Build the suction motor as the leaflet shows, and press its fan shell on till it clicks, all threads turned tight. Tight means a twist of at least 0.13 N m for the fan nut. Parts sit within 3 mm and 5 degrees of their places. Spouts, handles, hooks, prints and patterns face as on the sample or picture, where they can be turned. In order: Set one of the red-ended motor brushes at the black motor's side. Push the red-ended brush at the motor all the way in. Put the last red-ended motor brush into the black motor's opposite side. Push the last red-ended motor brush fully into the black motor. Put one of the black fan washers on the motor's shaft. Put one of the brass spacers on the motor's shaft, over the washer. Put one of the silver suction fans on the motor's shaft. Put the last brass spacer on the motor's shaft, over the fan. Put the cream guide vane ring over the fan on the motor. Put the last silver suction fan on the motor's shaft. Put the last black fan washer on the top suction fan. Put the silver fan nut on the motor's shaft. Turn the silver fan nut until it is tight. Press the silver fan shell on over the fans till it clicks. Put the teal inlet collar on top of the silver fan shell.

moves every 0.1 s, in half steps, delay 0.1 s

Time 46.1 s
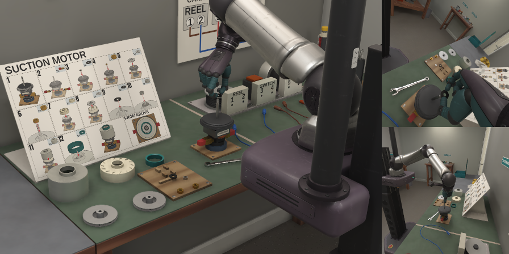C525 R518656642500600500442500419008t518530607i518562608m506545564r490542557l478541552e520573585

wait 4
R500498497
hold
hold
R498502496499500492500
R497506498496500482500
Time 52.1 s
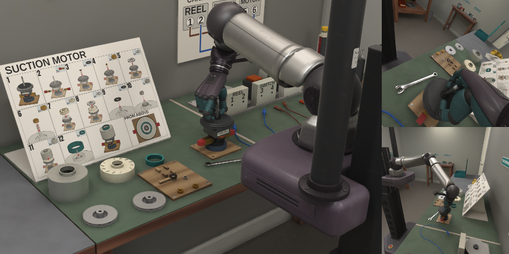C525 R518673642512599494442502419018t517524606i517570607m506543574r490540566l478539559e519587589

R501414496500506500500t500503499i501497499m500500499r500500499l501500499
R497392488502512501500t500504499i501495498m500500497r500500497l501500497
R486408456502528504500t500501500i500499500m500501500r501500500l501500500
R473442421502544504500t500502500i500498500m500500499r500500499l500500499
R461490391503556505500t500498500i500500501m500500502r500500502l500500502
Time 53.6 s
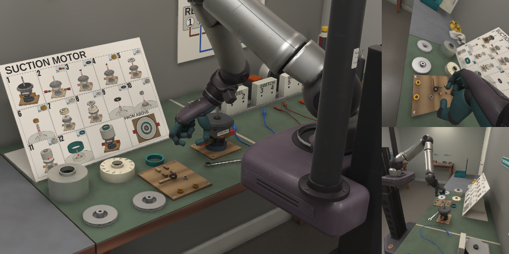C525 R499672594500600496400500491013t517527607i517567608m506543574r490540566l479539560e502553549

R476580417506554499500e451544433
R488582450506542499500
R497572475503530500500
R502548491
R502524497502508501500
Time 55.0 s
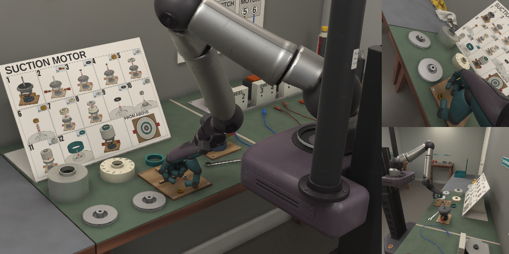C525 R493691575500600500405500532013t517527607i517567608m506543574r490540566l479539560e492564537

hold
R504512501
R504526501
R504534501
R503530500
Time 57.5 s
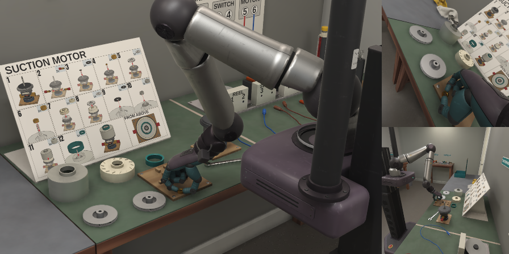C525 R493697576500600500406500533004t518533606i518559607m506544566r490540559l479540554e489570539

R505452504500506500500e518452484
R509418515500512500500r499501499l500501499e538416481
R515396530500516500500e557392486
R526392558500518500500e568394507
R536402587500518500500e570410527
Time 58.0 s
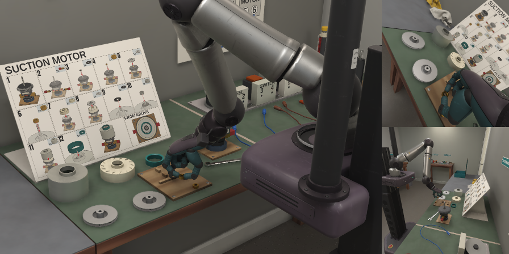C525 R494685578500600500408500539004t518533606i518559608m506544564r490542557l478542552e494559536

R546420610500516500500e564436548
R552434622500516500500e557458557
R555444627498514499500e550472562
R554446629500514500500e544482560
R556446630500514500500e540490559
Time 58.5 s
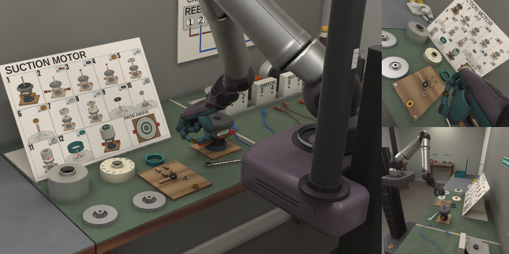C525 R502670600500600500413501549004t518533606i518559608m506544564r490542557l478542552e506546544

R554448629500514500500e535496556
R556448630500514500500e531502555
R554448629500514500500
R554450626500514500500
R550454618501514498500
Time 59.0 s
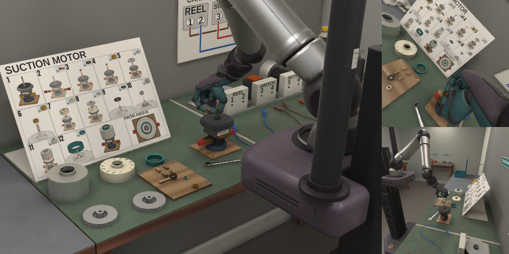C525 R511661623500600499417501556004t518533606i518559608m506544564r490542557l478542552e513545556

R542470596
R530486569502508501500
R519496538
R509500517
hold
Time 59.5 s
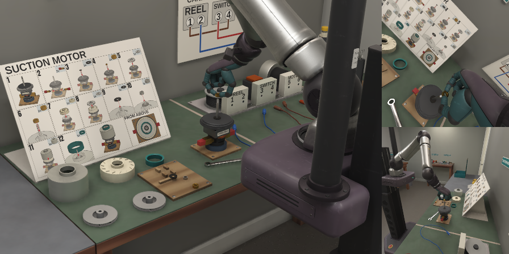C525 R519656641500600499421501561004t518533606i518559608m506544564r490542557l478542552e517548564

hold
hold
R500506497503500502500
R500512497503500505500
R500516497
R501516498
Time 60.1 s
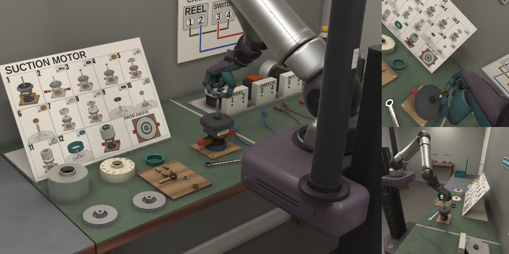C525 R519657642499600501421498562004t518533606i518559608m506544564r490542557l478542552e517549565

hold
hold
R501502498
hold
hold
hold
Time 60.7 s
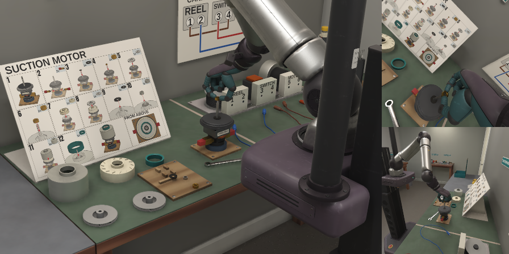C525 R519659642498600501421498562004t518533606i518559608m506544564r490542557l478542552e517550567

R501512498
R501526498501500498500
R501542498504500498500
R501548498
R501552498504500498500
R503550500502500497500e484538518
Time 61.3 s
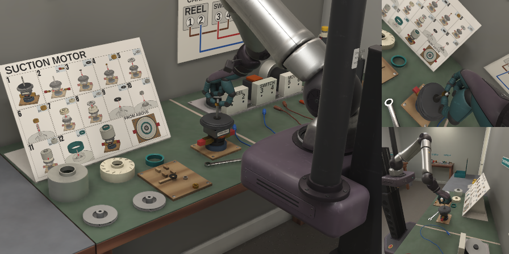C525 R519664642498600502421497562004t518533606i518559608m506544564r490542557l478542552e516553569

R501544498502500497500
R501534498t500501499r500501500
R501522498t500501500i500499500r500501500
Rt500499500i500501500r500499500
Rt500497500i500503500r500499500
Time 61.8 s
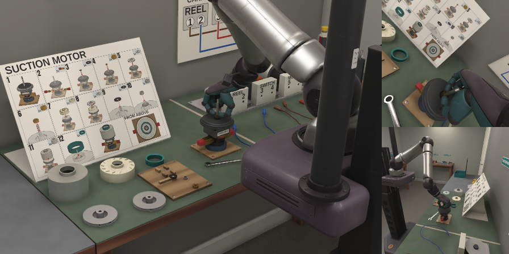C525 R519672642500600504421498562004t518533606i518559608m506544564r490542557l478542552e514559571

Rt500495500i500505500
Rt500493501i499507500m500501504r500500502l500500502
Rt500497500i499505500m500500506r500501504l501498505
Rm500500507r500499506l500499504
Rm500500505r500500504
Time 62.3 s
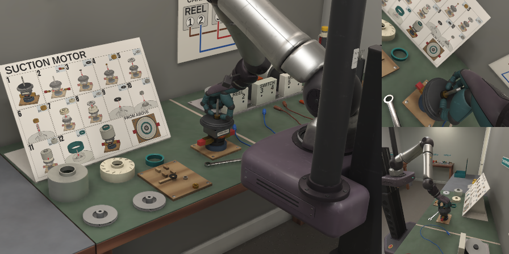C525 R519673642500600504421498562015t518526607i517567608m506545568r490541559l478541554e514559572

Rm500499507l500500502
Rm500500502r500500502
Rm500499501
Rr500500502l500500501
Rr500500501
Rr500499501
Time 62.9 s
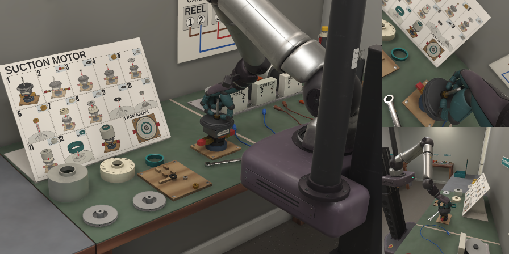C525 R519673642500600504421498562014t518527606i517567608m506543574r490541565l478540558e514559572

Rl501499501
hold
R501496498
R502476497
R502452497t499499500i500501500
R499418494
R492402484500498500500
R473428453500490500500
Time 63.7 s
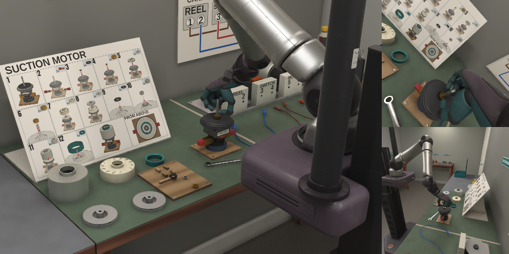C525 R519667642500600504421498562015t517526606i517568608m506543574r490540566l479539559e515555569

R456472420500484500500e488460440
R440514395498480499500
R432536386497478500500
R430544382497478500500
R433548381497478500500
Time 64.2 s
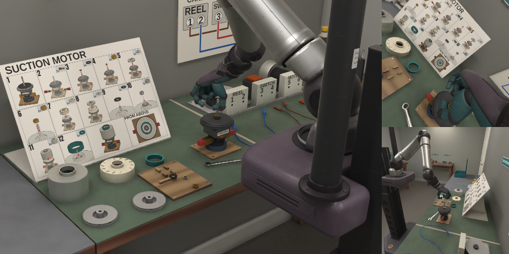C525 R510661628500600503416498554015t517526606i517568608m506543574r490540566l479539559e513546558

R431548380497478500500e463508450
R433548381498478499500
R430548382500478500500
R433548381500478500500
R433548381497478500500e459522445
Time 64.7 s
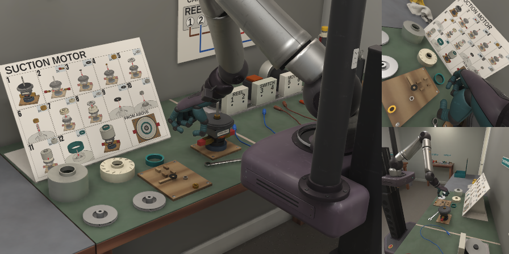C525 R496671605500600502409499541015t517526606i517568608m506543574r490540566l479539559e507547548

R433548381497478500500e457526441
R432548383497478500500e457530438
R433548381498478499500
R435546385498478499500
R439546394498480499500
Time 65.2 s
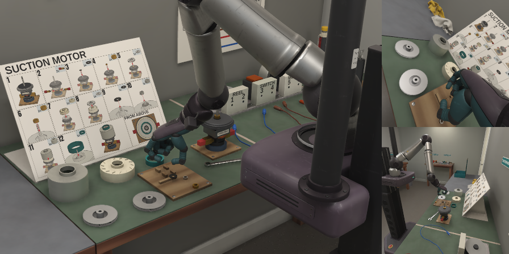C525 R482680581500600501404500527015t517526606i517568608m506543574r490540566l479539559e499552536

R454546419499484502500
R472546448
R488534476e477536484
hold
hold
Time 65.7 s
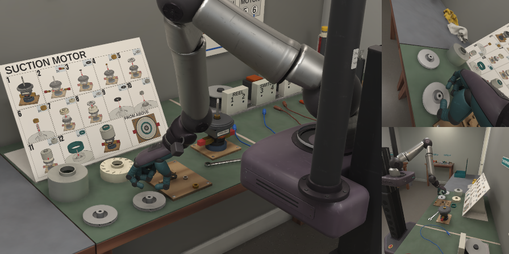C525 R473689566500600500401500517015t517526606i517568608m506543574r490540566l479539559e493559528

hold
hold
R503510500
R503520500498498499500
R503526500
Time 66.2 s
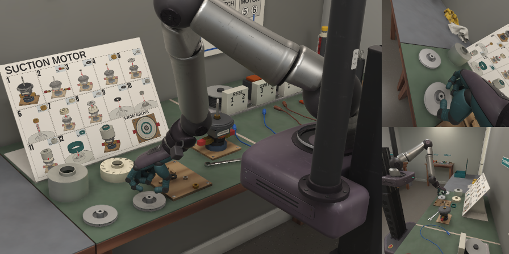C525 R473691566500600500401500517015t517526606i517568608m506543574r490540566l479539559e492560528

R503526500
R503524500
R503520500
hold
R503506500
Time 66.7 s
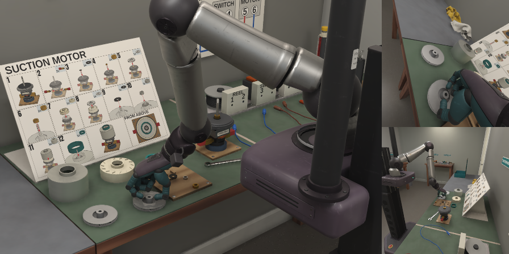C525 R473696566501600500401501516015t517526606i517568608m506543574r490540566l479539559e490565529

hold
Rt501505500i501495500
hold
Ri500495500
Rt500498500i500495501
hold
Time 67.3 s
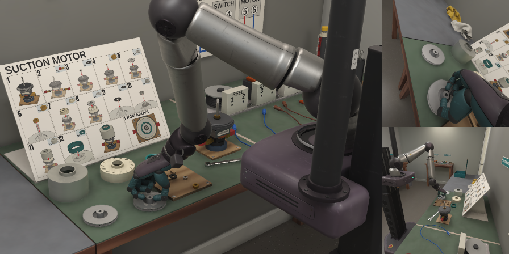C525 R473697566500600500401500516009t518529607i518564607m506543574r490540566l479539559e489566530

Ri501495501
Ri501495500
Ri501495500
Ri500499500
Rt500504499i500499499m500500499
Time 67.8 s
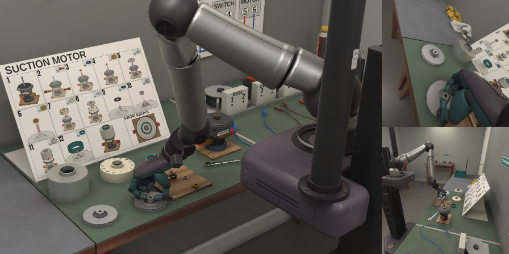C525 R473697566500600500401500516009t518526607i519557608m506543574r490540566l479539559e489566530

Rt500506498i500497498m500500497r500500497l500500498
Rt500507497i500495497
Ri501494497m500500497r500500497l501500497
Rm500500497r500500497
Rm500500497r500500497l501501498
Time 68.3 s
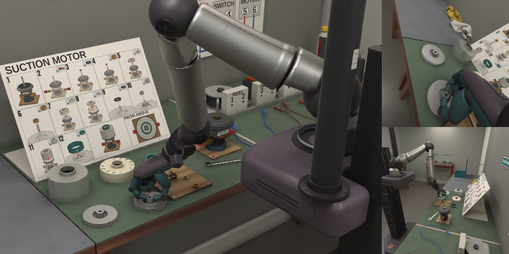C525 R473697566500600500401500516006t518530607i518559608m506543571r490540563l479539557e489566530

Rm500500497r500500497l500500498
hold
Rt500503497m500500497r500501497l500500498
hold
R503498500m500500497r500501498l500501498
R503478500500504500500
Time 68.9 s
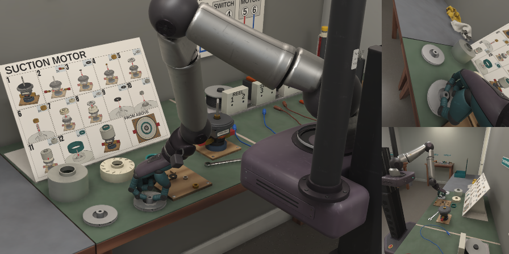C525 R473697566500600500401500516006t518530607i518559608m506543566r490540558l479540553e489566530

R504454501500510500500m500501498r500501498
R510420513500516500500e540422485
R519396528500520500500m500501499l500501499e559402490
R537392554500522500500m500501499r499502499
R549402577500520500500
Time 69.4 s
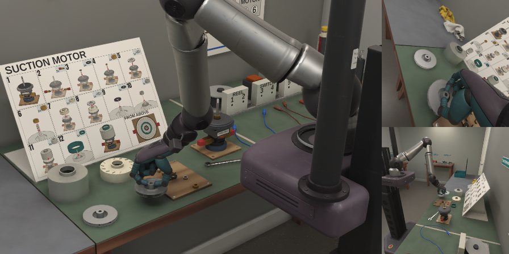C525 R474687567500600500403501523006t517530607i518559608m506544563r490541556l478541552e494556528

R562420599500518500500
R569436610500516500500e553454562
R572444615500514500500e546468564
R574448616500512500500e543476562
R576450618500512500500e543482559
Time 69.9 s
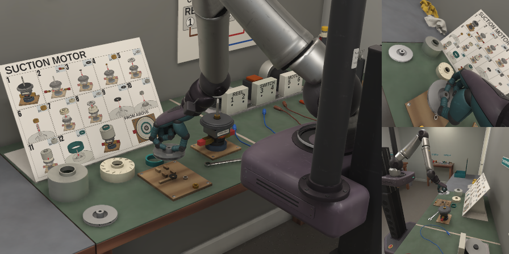C525 R486670588500600500406500535006t517530607i518559608m506545562r490543556l478541551e507543537

R574450619500512500500e541486558
R576450618500514500500e537490554
R574448619501514498500
R576450618501514498500
R576450618502514501500
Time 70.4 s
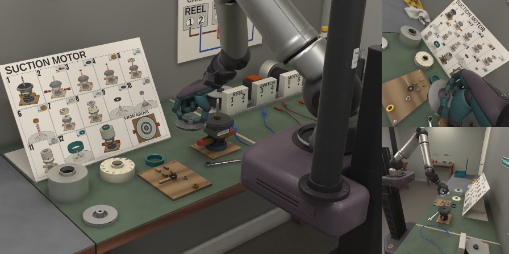C525 R500660611500600500410501543006t517530607i518559608m506545562r490543556l478541551e514540549

R576450618502512501500
R574450616502512501500
R571454614500514500500
R565466605500516500500
R549494574500516500500
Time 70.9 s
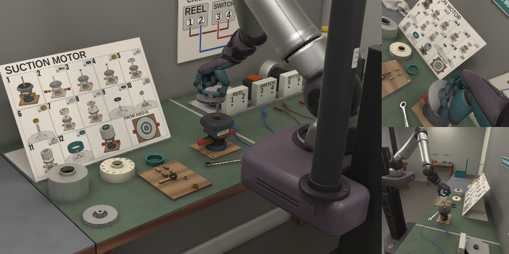C525 R514651634500600500414500551006t517530607i518559608m506545562r490543556l478541551e520541559

R530518543500514500500
R515524517501510498500e491524518
hold
R503506500
hold
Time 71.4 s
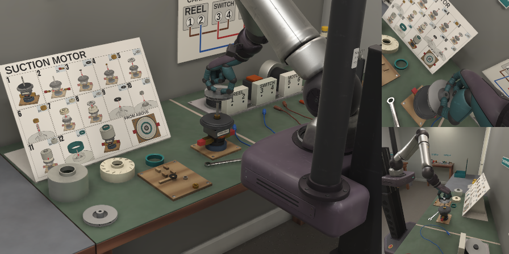C525 R519653642501600500418501558006t517530607i518559608m506545562r490543556l478541551e521545565

hold
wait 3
R498506499500500503500
R497512500501500506500
R497516500
R500516500
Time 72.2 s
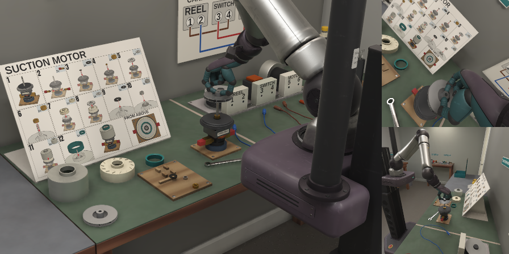C525 R519654642500600500418500558006t517530607i518559608m506545562r490543556l478541551e520546566

hold
hold
hold
hold
hold
R501516498
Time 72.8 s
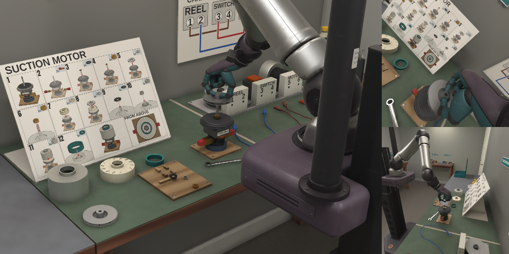C525 R518656642498600500418498558006t517530607i518559608m506545562r490543556l478541551e520547567

R501534498
R501550498
R503556500
R501552498502500501500
R502544497t500502499i501495498
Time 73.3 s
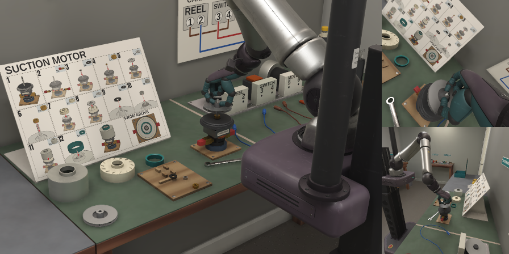C525 R518663642498600500418499558006t517530607i518559608m506545562r490543556l478541551e520551570

R502528497t500501499i500498499
Rt500499500i500501500
R501506498t500496501i500503500
Rt500494501i500505500
Rt499492500i498510499m500499505r500498504l500500503
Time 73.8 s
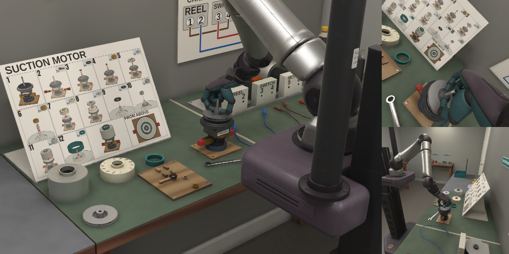C525 R518669642498600501418498558010t517528607i518561608m506545562r490543556l478541551e519554573

Rt499492500m500499506r500499504l500499503
Ri499507500m500499511r500498507l501498506
Rt500496499m500500508
Rt500500499i500499500m500500506r500499506l501499505
Rt500504499i500496499m500500501r500500502l501500502
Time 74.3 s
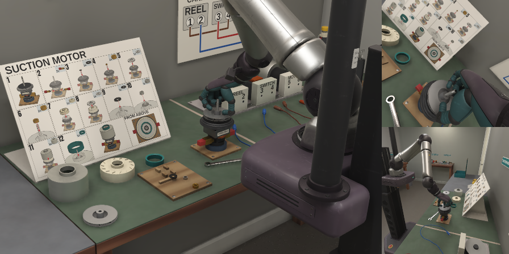C525 R518669642498600501418498558022t516520606i517571607m506543573r490541563l478539557e519555573

Rt501507499i501494498m500500497r500501498l500501498
Rt500504500i500497499r500500497l501500497
Rt500502500i500499500m500500497r500500497l501500497
Rt500500501i499503502m500500503r500499503l500499503
Rm500500503r500499503l500499502
